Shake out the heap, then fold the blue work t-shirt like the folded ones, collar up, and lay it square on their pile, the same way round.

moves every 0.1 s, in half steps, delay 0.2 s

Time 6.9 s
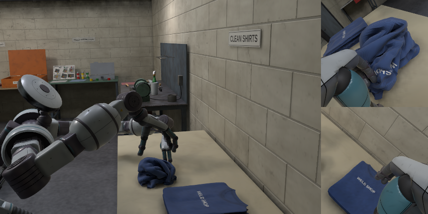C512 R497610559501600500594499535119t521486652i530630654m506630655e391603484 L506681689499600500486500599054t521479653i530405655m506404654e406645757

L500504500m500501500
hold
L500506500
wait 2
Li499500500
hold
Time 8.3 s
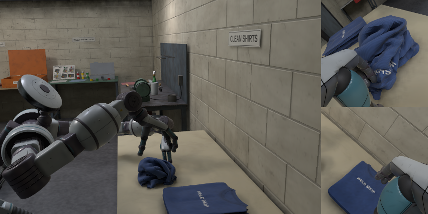C512 R497610559501600500594499535119t521486652i530630654m506630655e391603484 L506682689499600500486500599054t521479653i530405655m506405654e406646757

hold
L501506502
L501508502i501500500
hold
L500506500m500500499
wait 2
L500508500
hold
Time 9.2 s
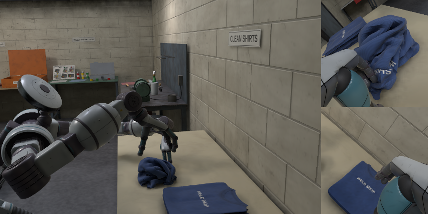C512 R497610559501600500594499535119t521486652i530630654m506630655e392603484 L506683689499600500486500599054t521479653i530405654m506405654e406646757

hold
Li500499500
hold
hold
Lm500500501
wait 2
Lm500501500
Lt500498500i500501501m500503500
Lt500495500i500504501m500506500
Lt500492500i500508500m500509500
L501506502t500489500i500510500m500511500
Lt500490500i500506500m500506500
Lt500497500i500506500m500506500
Lt500497500i500506500
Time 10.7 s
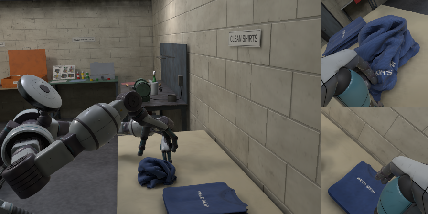C512 R497610559501600500594499535119t521486652i530630654m506630655e391603484 L506683689499600499486500599036t522470653i530413655m506415655e406646757

Lt500498499i500505499m500502499
Lt501486497i500511497m500505498
Lt500499500i500503500m500501500
Lt500496499i500505499m500502500
Lt501491497i500509498m500504499
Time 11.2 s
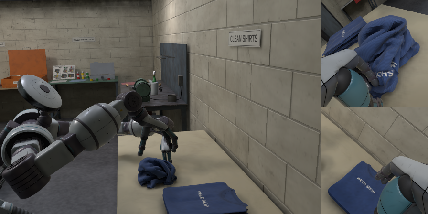C512 R497610559501600500594499535119t521486652i530630654m506630655e391603484 L506683689499600500486500599020t522460652i530421654m506420653e406646757

L498506501t499502501i500500501m500500501
Lt499502502i500502501m500503501
Lt499504502i500501501m500502501
Lt500498501i500504501m500504501
Lt500496500i500505500m500505500
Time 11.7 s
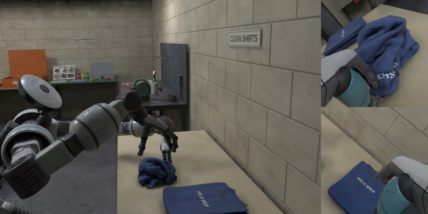C512 R497610559501600500594499535119t521486652i530630654m506630655e392603484 L506683689499600500486500599017t521461653i530424654m506423654e406646757

L501506502t500496500i500505500m500505500
Lt500495500i500507500m500505500
Li500506500m500505500
Lt500496500i500507499m500505500
Lt500496500i500508499m500506500
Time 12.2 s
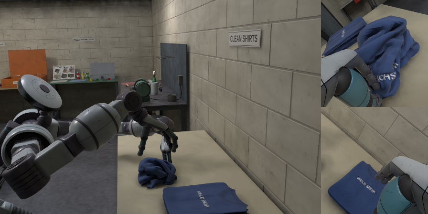C512 R497610559501600500594499535119t521486652i530630654m506630655e391603484 L506683689499600500486500599004t522455653i530431656m506430655e406646757

Lt500495500i500507499m500505500
Lt500495500i500503499m500505500
Lt500494500m500504500
Lt500493499
Lt501491497i499506498m500503498
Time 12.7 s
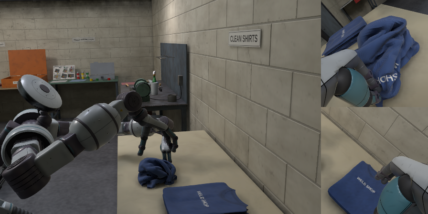C512 R497610559501600500594499535119t521486652i530630654m506630655e392603484 L506683689499600500486500599000t521452654i530437655m506437655e406646757

Lt503478491i499514494m501507496
Lt505467485i498522490m501510494
L500506500t506464483i498525488m501511494
hold
Lt506466484
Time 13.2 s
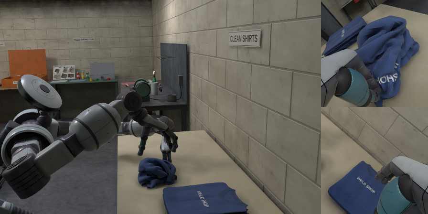C512 R497610559501600500594499535119t521486652i530630654m506630655e391603484 L506683689499600500486500599000t520448653i531438655m506441653e406646757

Lm502509495
hold
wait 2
L501496502
L499490503
L498474501
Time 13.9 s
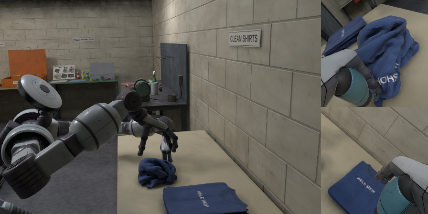C512 R497610559501600500594499535119t521486652i530630654m506630655e391603484 L506683689499600500486500599000t519447653i530439655m504442653e406646757

L497460499
L499448498
L499448498
L499450498
L500448500e504468502
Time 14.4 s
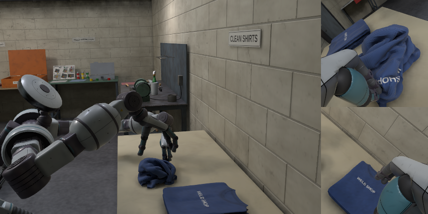C512 R497610559501600500594499535119t521486652i530630654m506630655e391603484 L506673689499600500486500599000t519447653i530439655m504442653e407642757

L498450501
L498450501
L497462499
L499476498t502501500i499497500m502494501
Lt502502500i500496500
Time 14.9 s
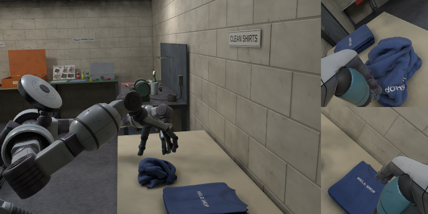C512 R497610559501600500594499535119t521486652i530630654m506630655e391603484 L506661689499600500486500599000t519447653i530439655m504442653e408635758

Li500497500m501494501
L500500500t502492497i500505498m501500500
Lt502493497i500505498
Lt501497499i500502499m500501500
Lt501504501i500496501m500495501
L500500500500498500500t500525504i502478504m499476504
L500500500500496500500t500545503i501457503m499452502
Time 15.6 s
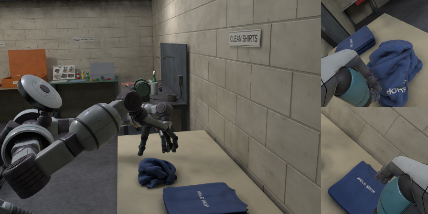C512 R497610559501600500594499535119t521486652i530630654m506630655e391603484 L505660689499600500486500599000t520448652i531435655m506436654e408635757

L498500501500494500500t500552499i500449499m500452499
L499500503500490500500i498464496
L499500503499488498500t501518497m501485497
L498500501499486498500i499496499
L498500501500484500500t501501500i499500500
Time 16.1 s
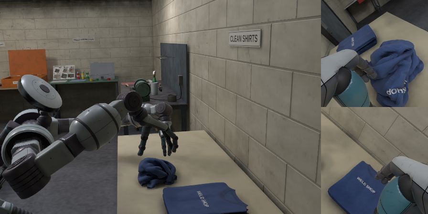C512 R497610559501600500594499535119t521486652i530630654m506630655e392603484 L505660689499600500480499598099t520502653i531381655m505383655e407635759

L500500500500482500500
L498500501500478500500e486496522
L498502501500476500500
L497500502500472500500
L498500501499472498500
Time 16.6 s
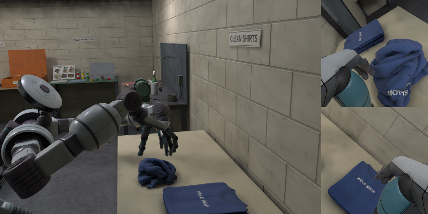C512 R497610559501600500594499535119t521486652i530630654m506630655e392603484 L505660689499600500463499593104t521504653i529380655m506380654e404635764

L498500501499470498500
L497500499499472498500
L497500499500472500500
L497500502500470500500
L497500499500470500500e484486520
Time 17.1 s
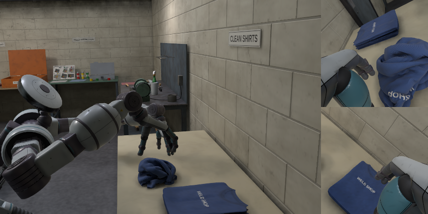C512 R497610559501600500594499535119t521486652i530630654m506630655e392603484 L504660689500600500442500582104t521504653i529380655m506380654e400635769

L497500499500470500500
L497498499499472498500
L497502499499472498500
L497502499500472500500
L497500499500470500500
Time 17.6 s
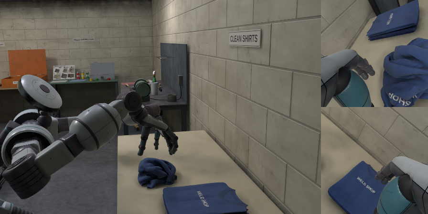C512 R497610559501600500594499535119t521486652i530630654m506630655e392603484 L504660689500600500423500564104t521504653i529380655m506380654e396633773

L497500499502470499500
L497500499502472499500
L496500498500472500500
L497500499500470500500
L497500499500470500500
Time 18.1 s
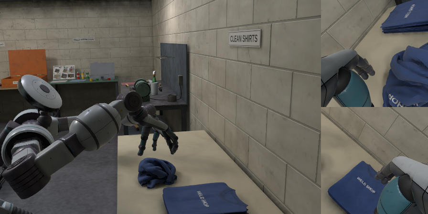C512 R497610559501600500594499535119t521486652i530630654m506630655e392603484 L503660689500600500409500542104t521504653i529380655m506380654e396631774

L496500498500472500500
L496504498502472499500e503488498
L497508495502472499500
L497514495500470500500
L497522495500470500500
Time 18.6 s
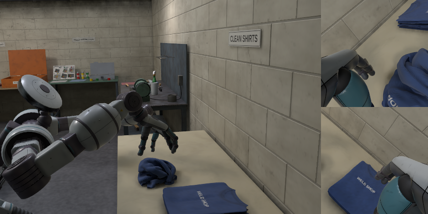C512 R497610559501600500594499535119t521486652i530630654m506630655e392603484 L502661689501600500402501517104t521504653i529380655m506380654e396629773

L496530498501472502500
L496532498501474502500
L498534497500476500500
L498534497502482499500
L499538498e503514493
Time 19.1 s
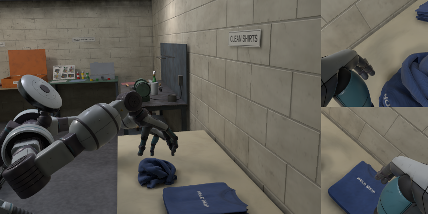C512 R497610559501600500594499535119t521486652i530630654m506630655e392603484 L501667688500600499400500492104t521504653i529380655m506380654e398633771

L500540500e499512498
L501544502500500500500e497518499
L500540500e497522499
L500532500e497516499
L500524500
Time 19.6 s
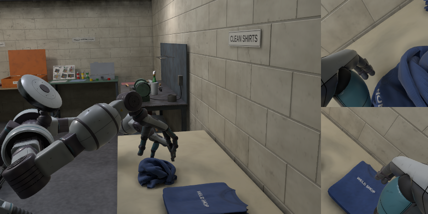C512 R497610559501600500594499535119t521486652i530630654m506630655e391603484 L501677688500600500401500487104t521504653i529380655m506380654e398637770

L500520500
L500514500
hold
hold
hold
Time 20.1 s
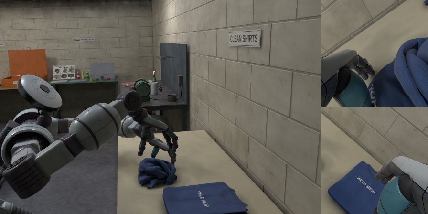C512 R497610559501600500594499535119t521486652i530630654m506630655e391603484 L501682688500600500401500487104t521504653i529380655m506380654e398639770

L500502500
L500508500
L500514500
L500514500
L500514500
L500514500
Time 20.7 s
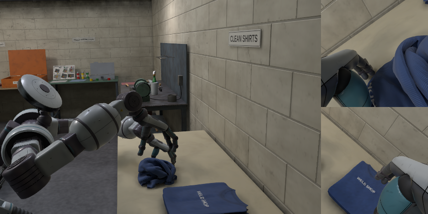C512 R497610559501600500594499535119t521486652i530630654m506630655e391603484 L501684688500600500401500487104t521504653i529380655m506380654e397640770

L500514500
L500510500
L500510500
Lm500500501
hold
